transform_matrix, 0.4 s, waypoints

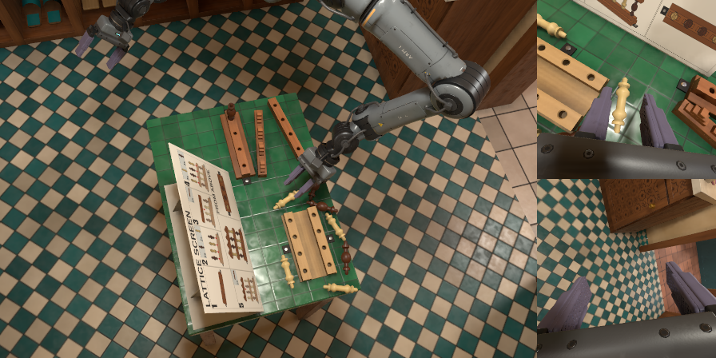R 350 -297 921, 76 -13 -64, 55 -40 73, 94. L 243 393 881, 69 -15 -71, -20 -98 1, 37. Base. Camera 741 594 2156, -34 -20 -92, -66 75 8
right matrix: 0.350 0.550 0.758 0.350 0.908 -0.398 -0.130 -0.297 0.230 0.734 -0.639 0.921; gripper: 0.094
left matrix: 0.698 -0.197 0.688 0.243 -0.134 -0.980 -0.145 0.393 0.703 0.009 -0.711 0.881; gripper: 0.037
base: 0.000 0.000 0.000

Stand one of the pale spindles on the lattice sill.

right matrix: 0.350 0.550 0.758 0.350 0.908 -0.398 -0.130 -0.298 0.230 0.734 -0.639 0.921
left matrix: 0.678 -0.205 0.706 0.244 -0.143 -0.979 -0.147 0.395 0.721 -0.001 -0.693 0.821
